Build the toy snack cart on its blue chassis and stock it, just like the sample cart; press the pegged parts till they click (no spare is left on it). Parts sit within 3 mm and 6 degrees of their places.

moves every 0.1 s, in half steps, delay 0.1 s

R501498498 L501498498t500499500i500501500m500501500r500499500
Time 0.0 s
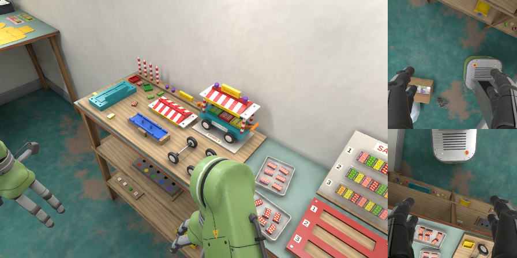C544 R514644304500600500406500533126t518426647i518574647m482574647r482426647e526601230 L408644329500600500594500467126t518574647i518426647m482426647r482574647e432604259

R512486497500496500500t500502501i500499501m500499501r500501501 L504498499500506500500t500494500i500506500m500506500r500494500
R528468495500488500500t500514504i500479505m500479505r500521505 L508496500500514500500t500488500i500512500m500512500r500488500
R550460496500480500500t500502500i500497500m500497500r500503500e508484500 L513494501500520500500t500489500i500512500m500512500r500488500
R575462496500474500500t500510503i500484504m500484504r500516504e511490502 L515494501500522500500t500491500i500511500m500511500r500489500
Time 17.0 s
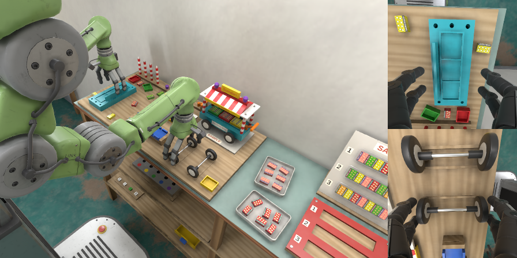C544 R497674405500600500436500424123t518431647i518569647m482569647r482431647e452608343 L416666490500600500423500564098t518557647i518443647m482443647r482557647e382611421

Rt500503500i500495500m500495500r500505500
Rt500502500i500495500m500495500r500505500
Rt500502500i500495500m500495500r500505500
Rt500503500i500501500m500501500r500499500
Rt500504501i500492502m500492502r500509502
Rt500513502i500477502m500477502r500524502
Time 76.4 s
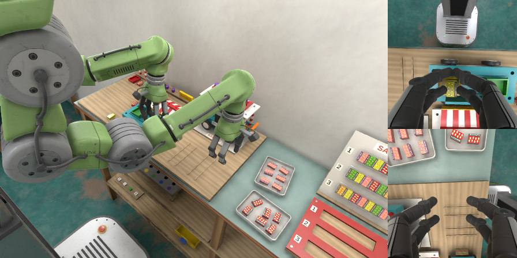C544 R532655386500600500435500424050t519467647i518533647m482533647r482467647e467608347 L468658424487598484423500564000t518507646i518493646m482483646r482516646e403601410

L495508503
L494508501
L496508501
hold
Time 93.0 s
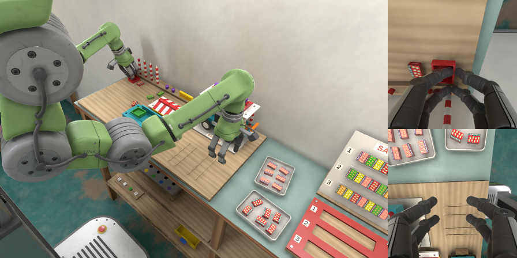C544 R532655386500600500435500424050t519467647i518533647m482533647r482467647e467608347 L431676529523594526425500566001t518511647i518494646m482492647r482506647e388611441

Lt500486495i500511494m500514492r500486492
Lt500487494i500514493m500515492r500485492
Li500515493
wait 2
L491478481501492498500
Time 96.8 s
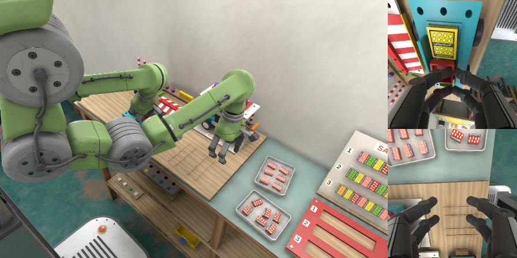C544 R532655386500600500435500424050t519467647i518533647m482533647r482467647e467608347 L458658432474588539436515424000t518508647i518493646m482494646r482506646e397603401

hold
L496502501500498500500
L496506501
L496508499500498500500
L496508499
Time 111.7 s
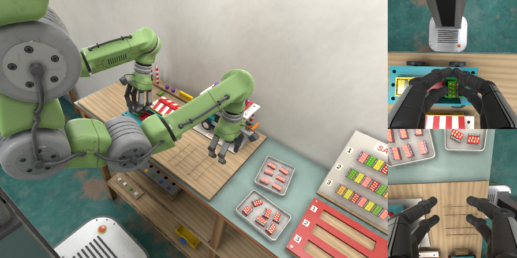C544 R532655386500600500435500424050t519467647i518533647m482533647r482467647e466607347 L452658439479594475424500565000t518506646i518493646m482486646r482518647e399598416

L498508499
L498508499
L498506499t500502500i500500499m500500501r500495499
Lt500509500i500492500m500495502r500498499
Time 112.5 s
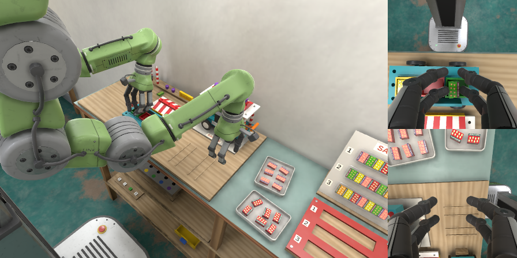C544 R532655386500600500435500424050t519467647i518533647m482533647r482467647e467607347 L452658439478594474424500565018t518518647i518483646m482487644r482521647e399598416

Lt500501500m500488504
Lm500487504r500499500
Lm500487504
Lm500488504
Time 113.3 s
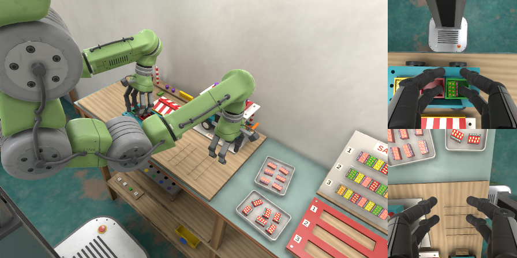C544 R532655386500600500435500424050t519467647i518533647m482533647r482467647e466607347 L452659439478594474424500565024t518520647i518480646m482475648r482520646e399599416

L488456526495486503500t500502500
L479464558491478504500
L468484590489470507500
L463508603487466507500
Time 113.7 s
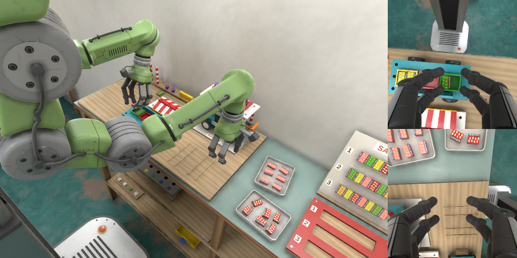C544 R532655386500600500435501424050t519467647i518533647m482533647r482467647e466607347 L450653445478592469418500557028t518522647i518478647m482478646r482522647e400592420

L464528601487466507500
L466548590487468505500
L471560575489470505500
L481562548490474502500
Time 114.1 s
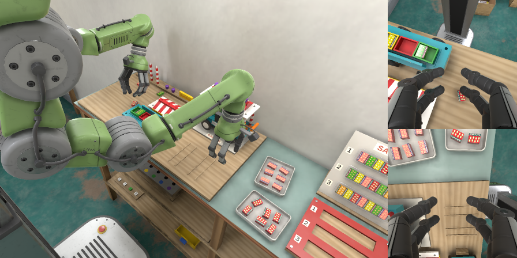C544 R532655386500600500435500424050t519467647i518533647m482533647r482467647e466607347 L443658466483587454406500535028t518522647i518478647m482478646r482522647e404591438

L489554523494480501500
L495534505
L498512499502496500500
hold
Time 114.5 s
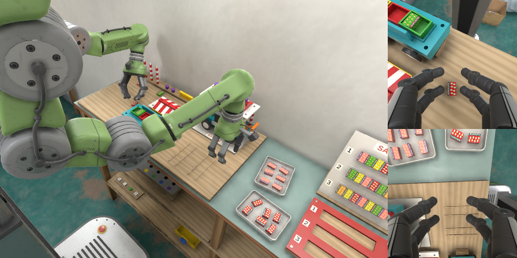C544 R532655386500600500435500424050t519467647i518533647m482533647r482467647e466607347 L441669473488583446402500521028t518522647i518478647m482478646r482522647e405595447

hold
hold
hold
L500500498
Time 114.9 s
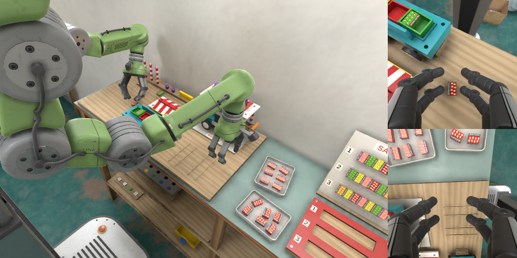C544 R532655386500600500435500424050t519467647i518533647m482533647r482467647e466607347 L441669473489584447402500520028t518522647i518478647m482478646r482522647e404595446

hold
hold
hold
L497512497
L497526497
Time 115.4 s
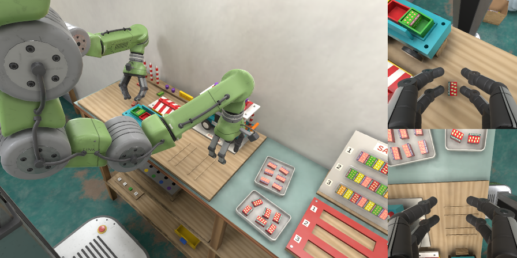C544 R532655386500600500435500424050t519467647i518533647m482533647r482467647e466607347 L441670473489584447402500520028t518522647i518478647m482478646r482522647e404595446

L498528499
L500522498
L497514497
hold
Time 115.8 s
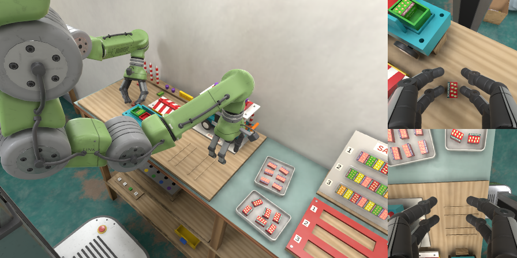C544 R532655386500600500435500424050t519467647i518533647m482533647r482467647e466607347 L441675473489584446402500520028t518522647i518478647m482478646r482522647e405598447

hold
Lt500497500i500503500m500502500r500497500
Lt500495500i500505500m500504500r500495500
Lt500495500
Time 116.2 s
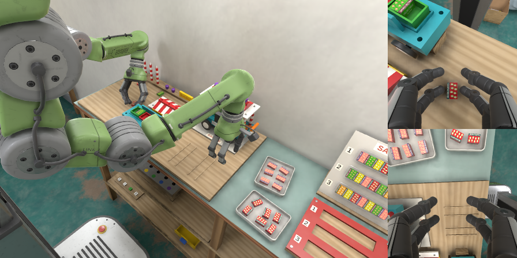C544 R532655386500600500435500424050t519467647i518533647m482533647r482467647e466607347 L441676473489584447402500520028t518522647i518478647m482478646r482522647e405598447

Lt500495500i500505500m500504500r500495500
Lt500495500i500505500m500504500r500495500
Lt500495500i500505500m500504500r500495500
Lt500495500i500505500m500499500r500500499
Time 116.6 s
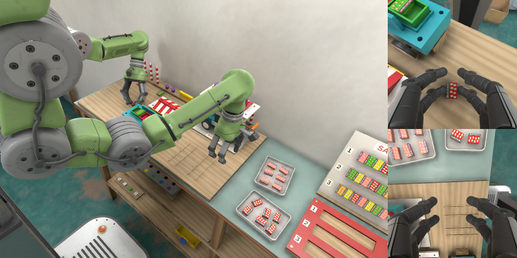C544 R532655386500600500435500424050t519467647i518533647m482533647r482467647e466607347 L441676473489584447402500520015t518515647i518484647m482482646r482516647e405598447

Lt500495500i500505500m500499500r500501500
Lt500495500i500505500
Lt500495500i500505500
Lt500495500i500505500
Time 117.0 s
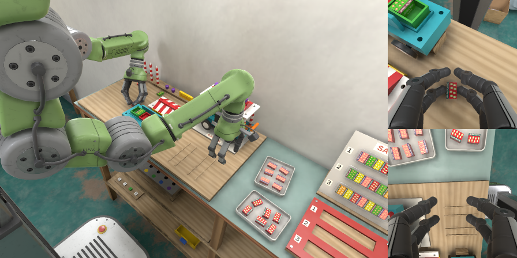C544 R532655386500600500435500424050t519467647i518533647m482533647r482467647e466607347 L441676473489584447402500520003t518509647i518490647m482482647r482517647e405598447

Lt500499499i500502499m500502499r500497499
Lt500495498i500507497m500508498r500491497
Lt500498500i500504500m500502500r500497500
Lt500497499i500504499m500503499r500497499
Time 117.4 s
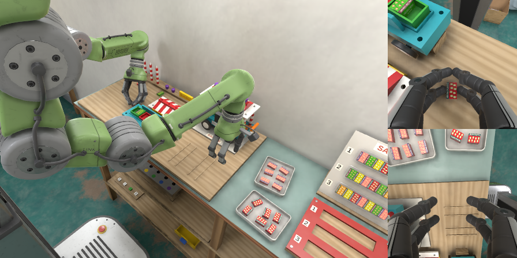C544 R532655386500600500435500424050t519467647i518533647m482533647r482467647e466607347 L441676473489584447402500520000t518506647i518493646m482482646r482516647e405598447

Lt500496498i500505497m500504498r500495498
Li500506497r500495498
hold
L500496498i500505498
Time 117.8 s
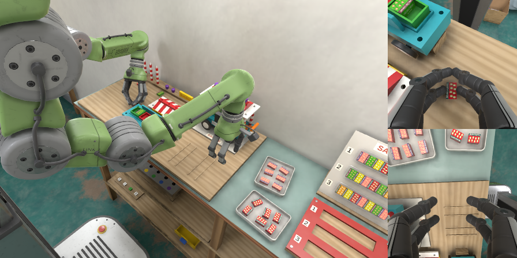C544 R532655386500600500435500424050t519467647i518533647m482533647r482467647e466607347 L441676473489584447402500520000t518505647i518493647m482482646r482515646e405598447

L500480498507488504500
L501464496513474511500
L501454487520458514500t500497499
L504452481524446515500
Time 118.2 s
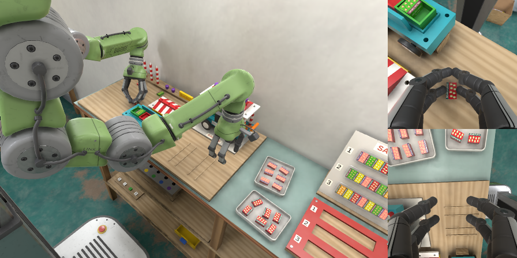C544 R532655386500600500435500424050t519467647i518533647m482533647r482467647e466607347 L441673473490586449401497514000t518505646i518493647m482482646r482515646e403597444

L507456476524440515500t500498499
L510460475524438513500i500504498
L514464472521438511500e472502443
L516468472520436507500
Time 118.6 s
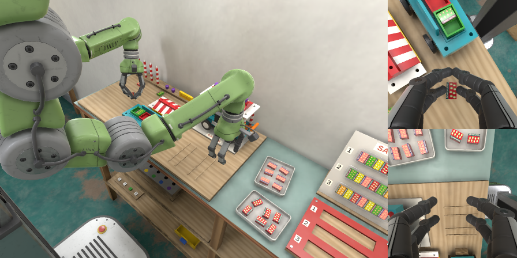C544 R532655386500600500435500424050t519467647i518533647m482533647r482467647e466607347 L443663469500594466407488466000t518506647i518493647m482482646r482515646e395596430

L517472469519436504500
L517474467519436502500e468506444
Re502500501 L516478465518434500500t500498498e469518448
L516480463516434496500
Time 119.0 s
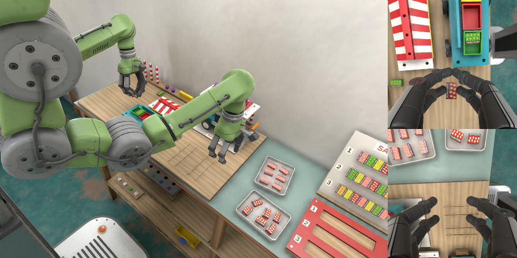C544 R532655386500600500435500424050t519467647i518533647m482533647r482467647e466607347 L447657463509598483434494425000t518506647i518493646m482482646r482515646e388597417

L518482463515436492500
L520486464514436489500
L520488464511434485500
L520490462510434483500
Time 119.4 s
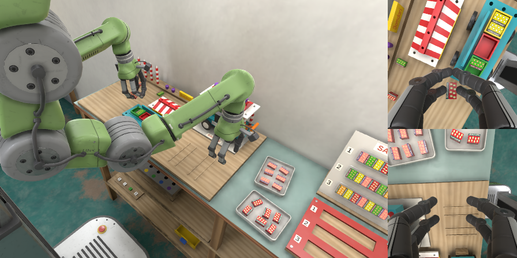C544 R532655386500600500435500424050t519467647i518533647m482533647r482467647e466607347 L451653456517599500471505404000t518506646i518493646m482482646r482515646e380599406

L519492460510436481500
L521494460509438477500
L523496458506438474500
L523502458506438472500
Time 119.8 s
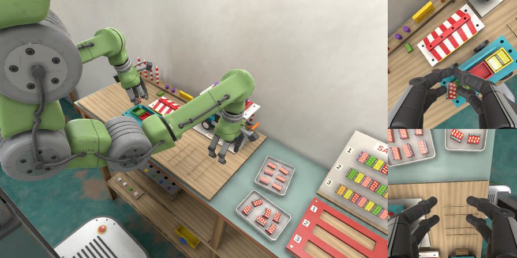C544 R532655386500600500435500424050t519467647i518533647m482533647r482467647e467607347 L457651448527594521527513405000t518506646i518493646m482482646r482515646e372599400

L521510460506442472500
L518516465503446470500
L512524474500458475500
L505526486500472482500
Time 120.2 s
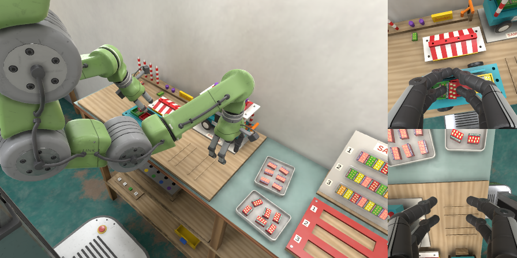C544 R532655386500600500435500424050t519467647i518533647m482533647r482467647e467607347 L462652440533587537567506426000t518506646i518493646m482482646r482515646e366601398

L501516496502486489500
hold
L498500499500500500500
hold
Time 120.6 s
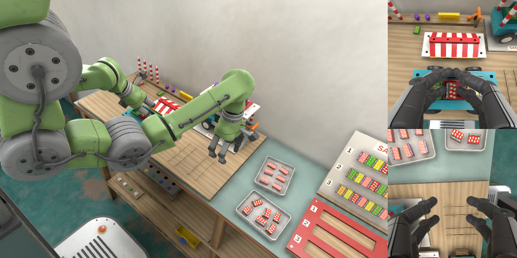C544 R532655386500600500435500424050t519467647i518533647m482533647r482467647e467607347 L463656438536584542576500435000t518506646i518493646m482482646r482515646e365603398

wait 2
L498498500
hold
L498504500
L500508502
Re500498500 L500510502e504516501
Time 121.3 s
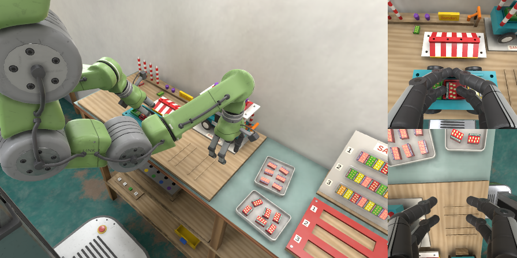C544 R532655386500600500435500424050t519467647i518533647m482533647r482467647e467607347 L463657438535584542576500435000t518506646i518493646m482482646r482515646e365603398

L498510500e502516500
Re500498500 Lm500504499e500510500
L494504501
L492504502
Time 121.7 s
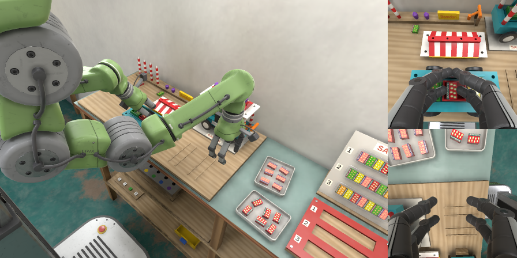C544 R532655386500600500435500424050t519467647i518533647m482533647r482467647e466607347 L463658439535584542576500435000t518506646i518493646m482483645r482515647e365605398

hold
L494504501t500502500i500499500m500501501r500497499
Lt500510500i500491500m500498501r500501499
Lt500514501i500486501m500495502r500503500
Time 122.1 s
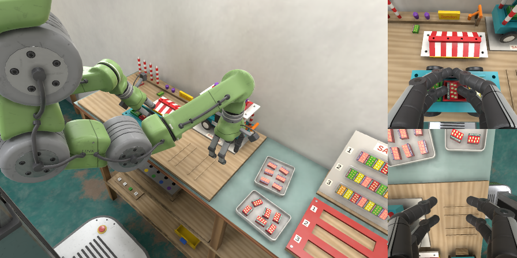C544 R532655386500600500435500424050t519467647i518533647m482533647r482467647e467607347 L463658439535584542576500435000t518507646i518493646m482485645r482517647e365605398

hold
Lm500494502r500502500
Lt500502500i500497500m500493502
Lm500492502
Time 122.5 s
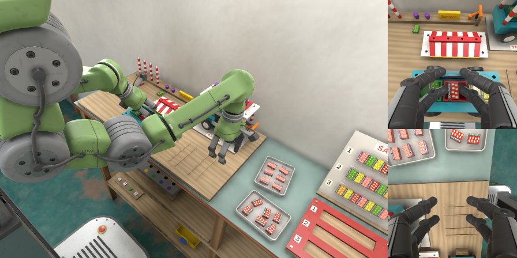C544 R532655386500600500435500424050t519467647i518533647m482533647r482467647e467607347 L463658439535584542576500435024t518520647i518480647m482485645r482520647e365605398

Lm500491503r500499500
Lt500499500m500490503r500499500
Li500501500
Lm500491502
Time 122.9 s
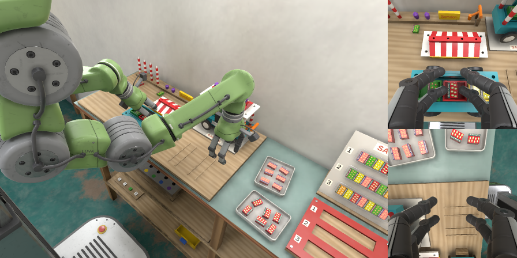C544 R532655386500600500435500424050t519467647i518533647m482533647r482467647e467607347 L463658439535584542576500435025t518521647i518479647m482483646r482520647e365605398

hold
hold
L493484512t500502500i500498500m500493501r500502500
L488466528
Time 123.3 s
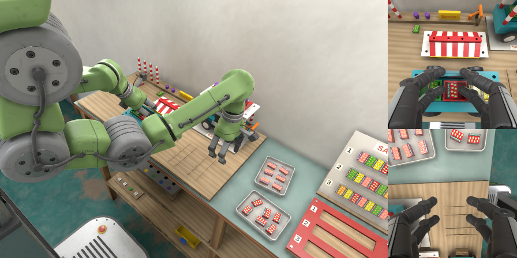C544 R532655386500600500435500424050t519467647i518533647m482533647r482467647e467607347 L463658439535584542576500435023t518520647i518480647m482479647r482520647e365605398

L484466555498500500500t500502500m500498500r500502500
L477482584499502502500m500503499
L474494597499502502500m500504499
L472500597499502502500m500504499
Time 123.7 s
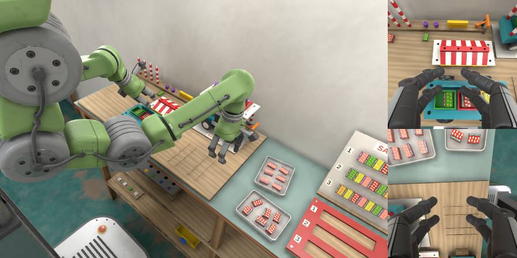C544 R532655386500600500435500424050t519467647i518533647m482533647r482467647e466607347 L460653448535584541576500435027t518522647i518478647m482474647r482521647e366604397

L472506599499502502500
L472510597499502502500
L472512597
L474514597499500502500
